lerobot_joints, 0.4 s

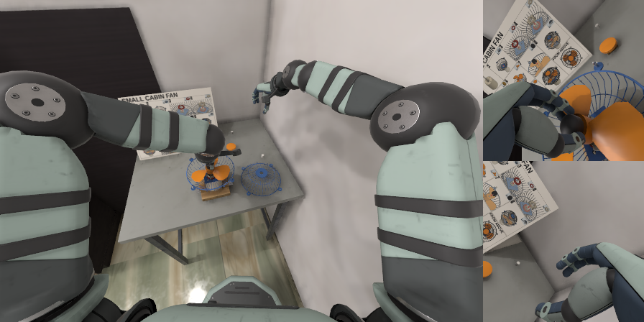R joints 132 3 22 61 1 -27 -26, 700 -60 299, 19 9 -98, 84 49 21, 48, tips 13 8 105, 20 69 105, 5 69 105, -9 34 55. L joints 134 9 47 109 63 2 26, 524 127 158, 1 1 -100, -90 -43 -1, 24, tips 13 -21 104, 20 -57 106, 5 -58 105, -8 -34 56. Torso joints 690. Base. Camera 134 0 621, 66 2 -75, 2 -100 0
{"right_j1.pos": 132.4, "right_j2.pos": 2.8, "right_j3.pos": 22.5, "right_j4.pos": 60.6, "right_j5.pos": 0.7, "right_j6.pos": -27.5, "right_j7.pos": -25.6, "right_grip.pos": 60, "right_thumb_x.pos": 12.7, "right_thumb_y.pos": 8.4, "right_thumb_z.pos": 104.6, "right_index_x.pos": 20.4, "right_index_y.pos": 69.2, "right_index_z.pos": 105.0, "right_middle_x.pos": 5.2, "right_middle_y.pos": 69.4, "right_middle_z.pos": 105.3, "right_ring_x.pos": -8.8, "right_ring_y.pos": 33.8, "right_ring_z.pos": 55.3, "left_j1.pos": 134.3, "left_j2.pos": 9.4, "left_j3.pos": 46.5, "left_j4.pos": 108.7, "left_j5.pos": 62.9, "left_j6.pos": 2.1, "left_j7.pos": 25.8, "left_grip.pos": 30, "left_thumb_x.pos": 12.6, "left_thumb_y.pos": -20.8, "left_thumb_z.pos": 104.4, "left_index_x.pos": 19.9, "left_index_y.pos": -56.6, "left_index_z.pos": 105.5, "left_middle_x.pos": 5.3, "left_middle_y.pos": -58.1, "left_middle_z.pos": 105.2, "left_ring_x.pos": -8.0, "left_ring_y.pos": -33.6, "left_ring_z.pos": 55.6, "t1.pos": 690.0, "forward.pos": 0.0, "left.pos": 0.0, "turn_left.pos": 0.0}

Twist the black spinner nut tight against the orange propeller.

{"right_j1.pos": 132.3, "right_j2.pos": 2.8, "right_j3.pos": 22.5, "right_j4.pos": 60.5, "right_j5.pos": 0.7, "right_j6.pos": -27.5, "right_j7.pos": -25.6, "right_grip.pos": 60, "right_thumb_x.pos": 12.8, "right_thumb_y.pos": 7.7, "right_thumb_z.pos": 104.5, "right_index_x.pos": 20.4, "right_index_y.pos": 69.4, "right_index_z.pos": 105.0, "right_middle_x.pos": 5.2, "right_middle_y.pos": 69.5, "right_middle_z.pos": 105.3, "right_ring_x.pos": -8.8, "right_ring_y.pos": 33.8, "right_ring_z.pos": 55.4, "left_j1.pos": 136.2, "left_j2.pos": 26.1, "left_j3.pos": 42.2, "left_j4.pos": 114.5, "left_j5.pos": 39.9, "left_j6.pos": 7.4, "left_j7.pos": -19.3, "left_grip.pos": 8, "left_thumb_x.pos": 13.6, "left_thumb_y.pos": -28.9, "left_thumb_z.pos": 102.5, "left_index_x.pos": 19.9, "left_index_y.pos": -54.3, "left_index_z.pos": 104.6, "left_middle_x.pos": 5.3, "left_middle_y.pos": -54.2, "left_middle_z.pos": 104.2, "left_ring_x.pos": -8.0, "left_ring_y.pos": -33.6, "left_ring_z.pos": 52.7, "t1.pos": 689.9, "forward.pos": -0.1, "left.pos": 0.0, "turn_left.pos": 0.0}
